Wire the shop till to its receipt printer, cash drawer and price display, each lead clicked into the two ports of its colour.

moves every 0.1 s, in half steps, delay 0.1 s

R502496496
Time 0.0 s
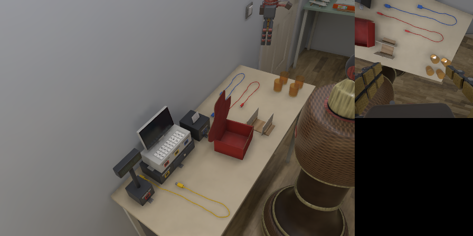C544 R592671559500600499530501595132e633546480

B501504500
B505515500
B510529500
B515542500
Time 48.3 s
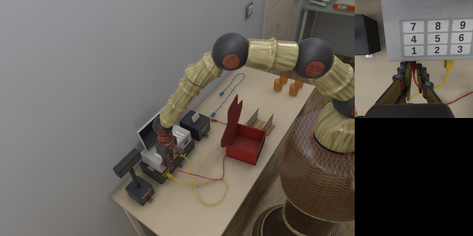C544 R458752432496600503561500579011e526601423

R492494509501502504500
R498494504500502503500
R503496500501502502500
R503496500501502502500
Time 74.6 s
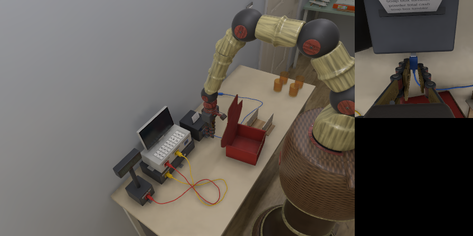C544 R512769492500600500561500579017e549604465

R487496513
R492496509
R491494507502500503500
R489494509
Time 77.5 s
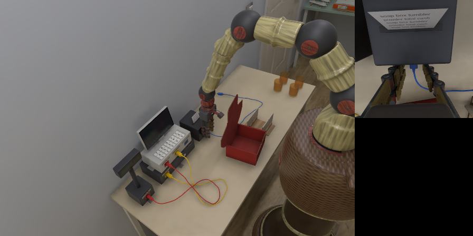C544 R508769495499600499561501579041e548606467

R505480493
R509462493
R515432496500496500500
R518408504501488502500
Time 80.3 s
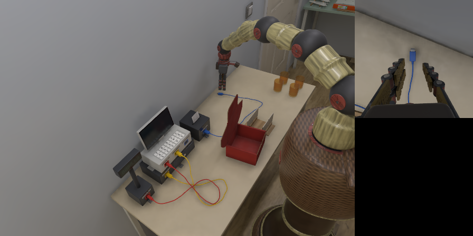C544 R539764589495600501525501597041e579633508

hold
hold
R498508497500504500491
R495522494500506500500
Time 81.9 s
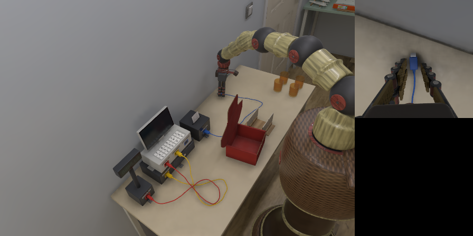C544 R537777588495600501530500595032e578645509

hold
hold
hold
hold
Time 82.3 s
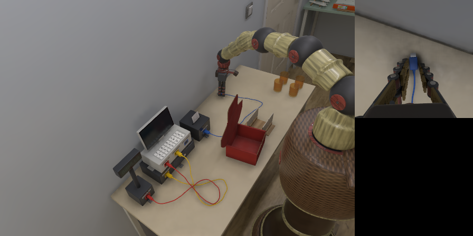C544 R537778588495600501530500595020e578646509

hold
hold
hold
hold
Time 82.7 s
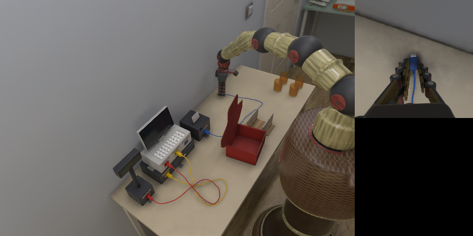C544 R537778588495600501530500595017e578645509

hold
hold
hold
hold
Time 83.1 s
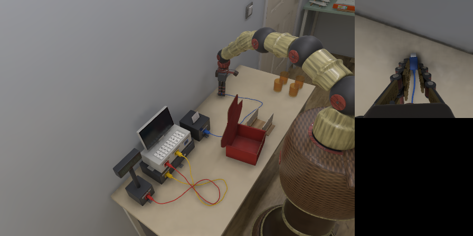C544 R537778588495600501530500595017e578646509

hold
R502494496
Re494504505
R502494496
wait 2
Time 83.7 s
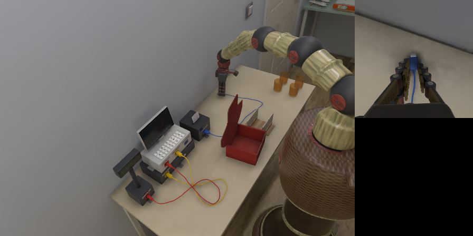C544 R537777587495600501530500595017e577645510

R502478496
R498458491
R489430476
R478418453
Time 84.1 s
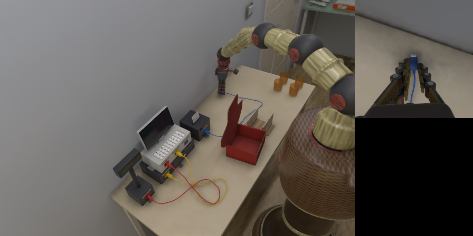C544 R537772587495600502530500595017e577640509

R466416435
R459424423499498498500
R456430418
R457430417
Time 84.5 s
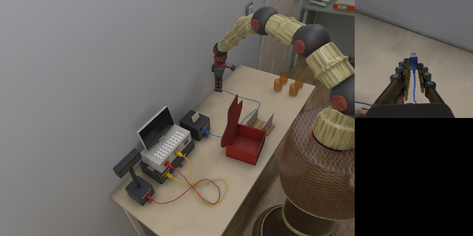C544 R530757573495600502529499596017e574621502

R462434413
R465436410
R469440405
R470444401498502501500
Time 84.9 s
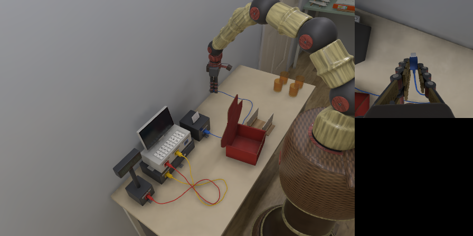C544 R522744556495600502529499596017e569603492

R475450397497504500500
R477452396497504500500
R478454395497504500500
R480456394500504500500
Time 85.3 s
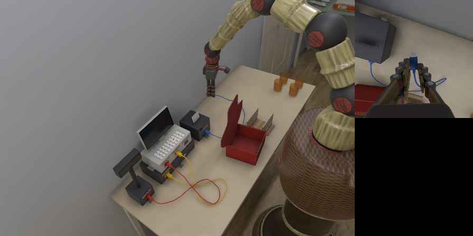C544 R516734535495600502531500595017e567589479

R481462392499504498500
R480466391497506500500
R479476389497510500500
R478488388498516501500
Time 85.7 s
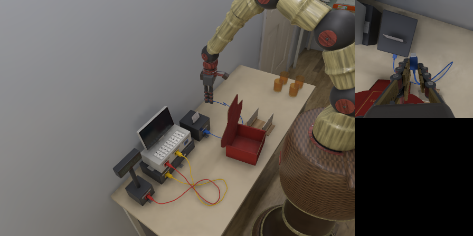C544 R512726513495600503535499594017e566578466

R478500388498520501500
R476510389498522501500
R474522393497524500500
R470532397497522500500
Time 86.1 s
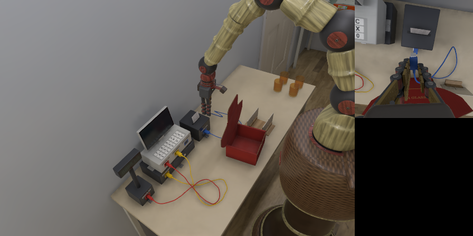C544 R507728490496600503548499587017e563574453

R467546404498516501500
R464554409498510501500
R462560416498508501500
R461564421498508501500
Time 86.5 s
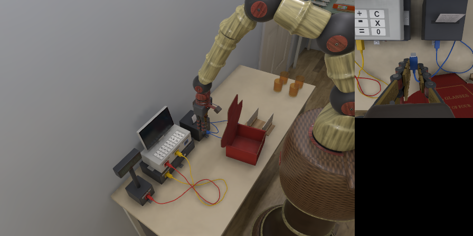C544 R500738471497600503558499582017e555578445

R461560431500506503500
R465550443500504503500
R471532469
R478514495498502501500
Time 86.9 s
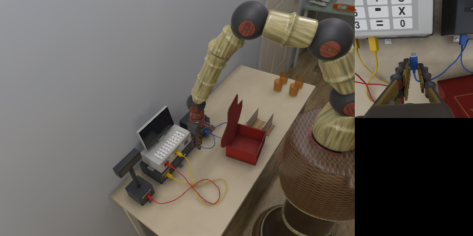C544 R492750457496600504561499579017e544587438

R487500506
R499498506
hold
hold
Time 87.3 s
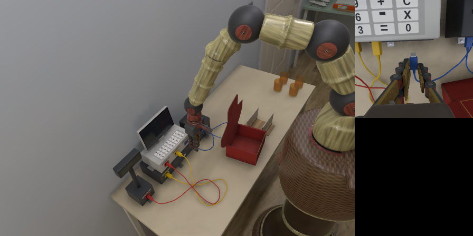C544 R490751457496600503562500579017e542590438

hold
hold
R501498502
R501498504
hold
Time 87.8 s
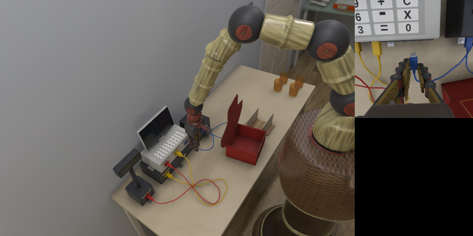C544 R490751457496600503562500579017e542590438

hold
hold
R493496508
R483498514
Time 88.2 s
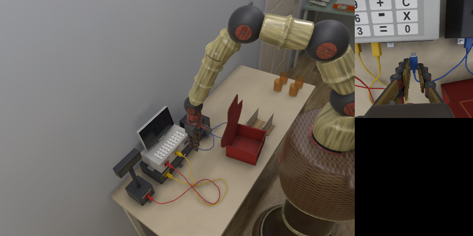C544 R489752458496600503562500579017e542590439

R478498520
R479498519
R482494516500500503500
R490494510
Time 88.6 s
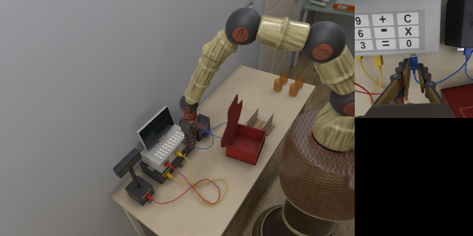C544 R484752461496600503561500579017e540592440

R493494511502500503500
R489494511
R486492514504500505500
R482492516
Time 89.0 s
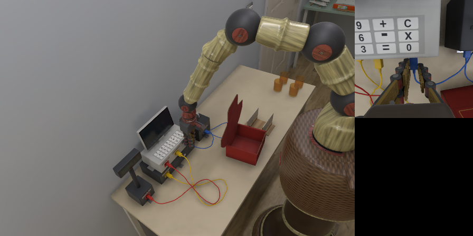C544 R484752462496600503561500579017e540593441

R479492519503500508500
R478490520
R475490520
R475490520505502506500
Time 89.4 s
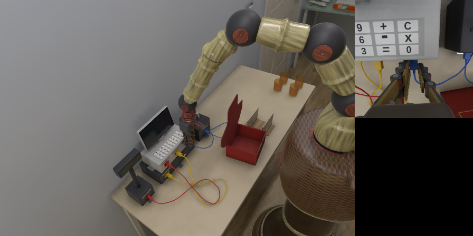C544 R483752463495600503561500579017e539594442

hold
hold
R487492513502500506500
R493492508501500504500
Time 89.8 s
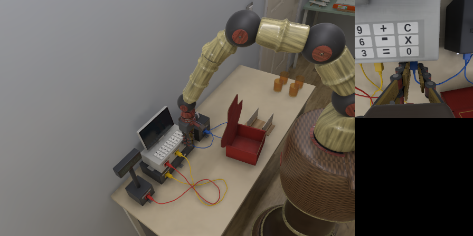C544 R482752463496600503561500579017e539595442

R500494503501500502500
R504496499500500500500
hold
R504496499
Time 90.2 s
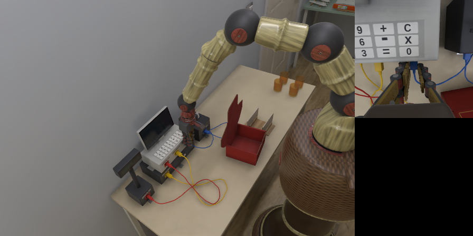C544 R482752463496600503561501579017e539594442

hold
hold
hold
R504496499500500500523
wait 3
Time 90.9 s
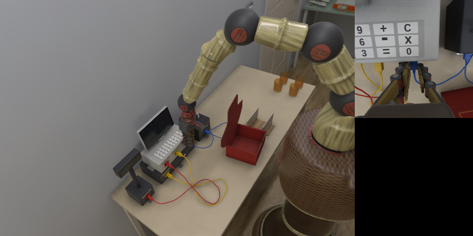C544 R482752463496600503561500579017e540593441

hold
hold
hold
hold
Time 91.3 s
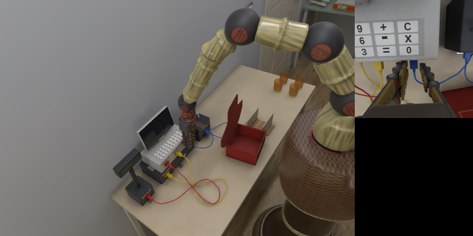C544 R483752463496600503561500579031e540593441

R503494500
R508482497
R514464492
R527438479
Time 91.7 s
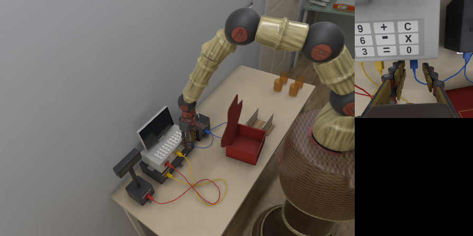C544 R483751463496600503561500579040e540592441

R540418466500498503500
R551412455501496504500
R558416447501494504500
R558420444501494504500
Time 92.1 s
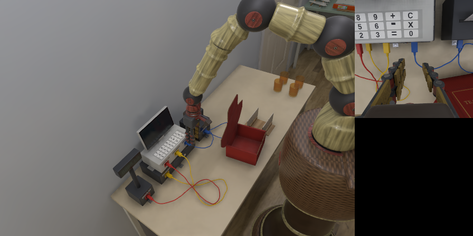C544 R490736456493600503560501580040e550578435

R558424444501494504540
R569430448501492504540
R579440455499492506540
R595460471503492510540
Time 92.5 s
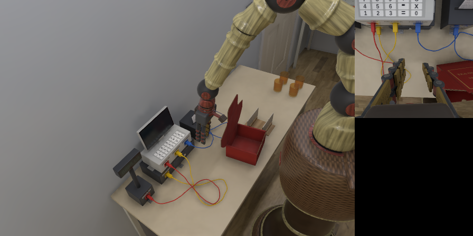C544 R502720445489599504556503583040e566563426

R604480490507490515540
R602500506508490514540
R590510518510492513538e541492503
R571516523510494510500
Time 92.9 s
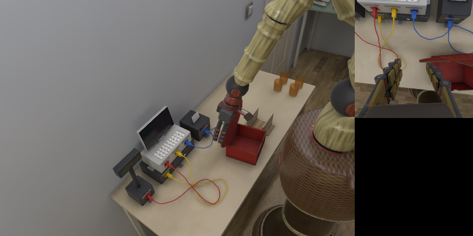C544 R522715442479597508550504586061e584555422

R551516523508496507500
R538516526508496504500
R535514526508498504500
R534514527509498505500
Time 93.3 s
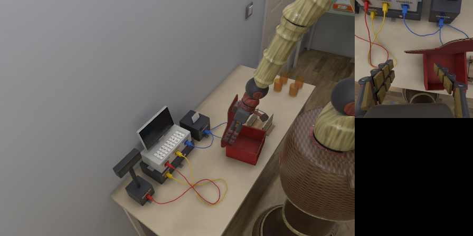C544 R534720446473595512547502588091e595559421

R538520532511498507500
R542534546513496507500
R543546558513494507500
R537554563508494507500
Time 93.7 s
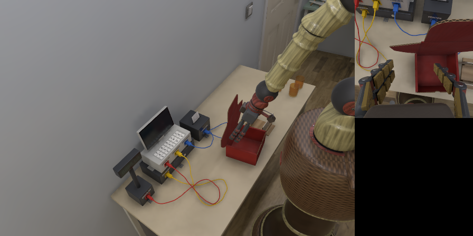C544 R541725453468593518545498589091e609569417

R525558564502494506500
R515560564499496506500
R511560563498496504500
R510550551498496504500
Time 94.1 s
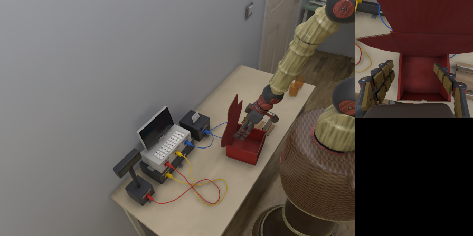C544 R547738466462591519541498591091e602578427

R509532534
R505514519
R503502508501500502500
hold
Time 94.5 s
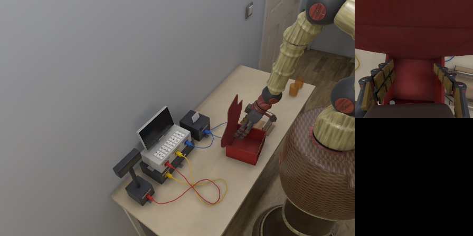C544 R548746474460590517539500592091e597584438

hold
hold
R500516500
R499534498
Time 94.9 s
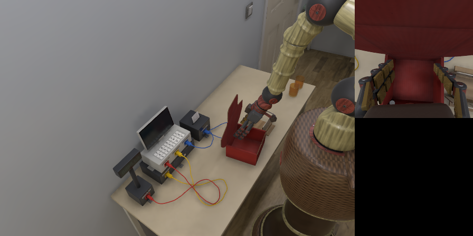C544 R548746474460590517539500592091e597584439

R499558498
R497572500
R498580501
R495572504
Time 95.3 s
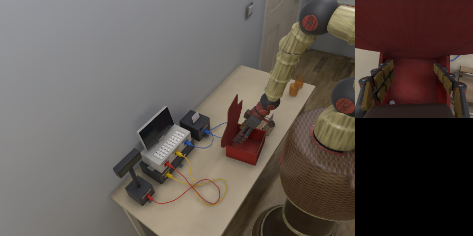C544 R547757474460590517539500592091e594594442

R487552510
R477530516
R471510518
R469500519
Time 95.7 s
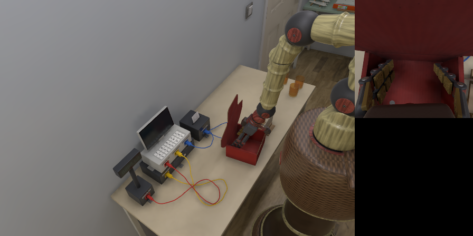C544 R544770476460590517539500592091e588605448

R466496522
R466494524
R470496521
R477494516
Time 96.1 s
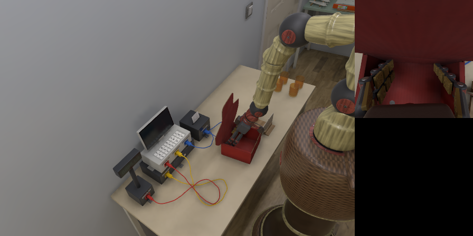C544 R537770480460590517539500592091e584606450

R495486504
R512470493
R523448487
R524430486
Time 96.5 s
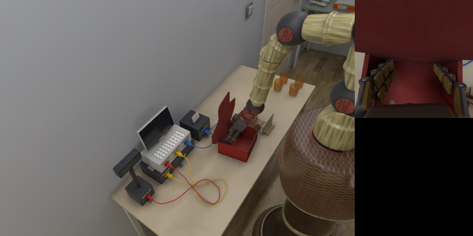C544 R535767482460590517539500592091e583604450

R521412488
R519402488
R515396490
R517398489
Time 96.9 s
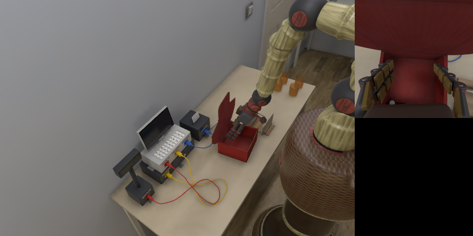C544 R539751480460590517539500592091e589588445

R515408490
R514422492
R511444494
R508464497
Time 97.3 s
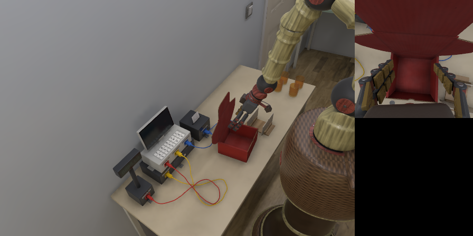C544 R542732478460590517539500592091e595571440

R504484499
hold
hold
hold
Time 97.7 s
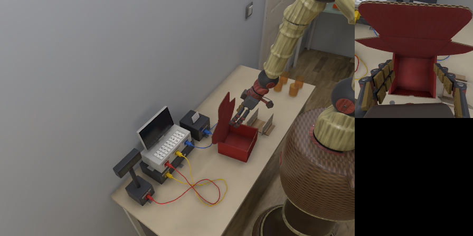C544 R543727478460590517539500592091e596567439

hold
hold
hold
hold
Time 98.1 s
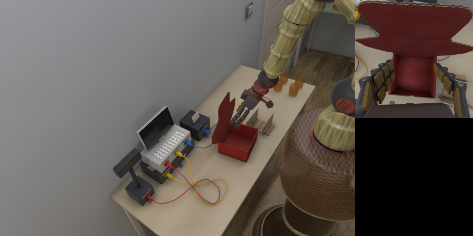C544 R543727478460590517539500592091e596567439

hold
hold
hold
hold
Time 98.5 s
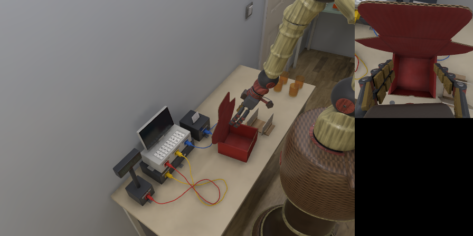C544 R543727478460590517539500592091e596567439

done
